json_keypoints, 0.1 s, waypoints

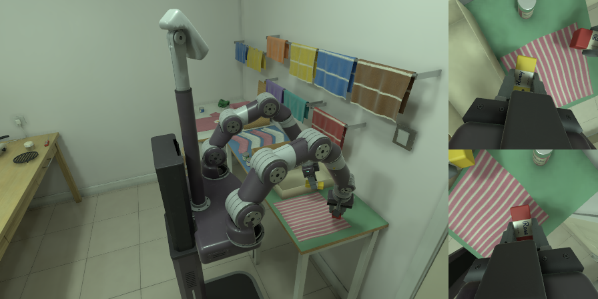R 526 -91 85, 21 28 -94, 81 -59 0, 35. L 525 82 105, 28 -20 -94, -58 -82 0, 35. Base. Camera -153 -785 927, 23 83 -50, 95 -29 -6
{"right": {"points": [501.6, -125.0, 197.5, 504.0, -75.2, 85.0, 548.8, -107.7, 85.1]}, "left": {"points": [491.7, 105.8, 217.7, 509.3, 59.3, 105.0, 541.1, 104.5, 104.9]}, "base": [0.0, 0.0, 0.000]}

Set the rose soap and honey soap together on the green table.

{"right": {"points": [483.4, -129.8, 196.7, 481.9, -81.2, 84.1, 526.0, -105.8, 84.2]}, "left": {"points": [479.5, 107.2, 216.2, 489.5, 59.9, 103.5, 526.0, 94.9, 103.4]}, "base": [0.5, 1.0, -0.001]}
